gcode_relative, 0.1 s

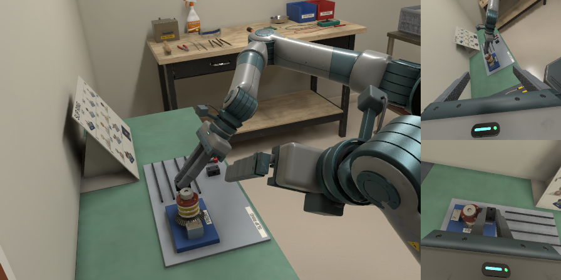R 652 -392 116, 67 -9 -73, -12 -99 0, 26. L 615 22 348, 2 -82 -57, -88 25 -40, 128. Base. Camera 863 438 685, -30 -83 -47, -92 38 -8

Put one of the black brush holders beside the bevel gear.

T1 G91 G1 X-0.1 Y-0.1 Z-2.2 A0.0 B0.1 C0.5 S17.5
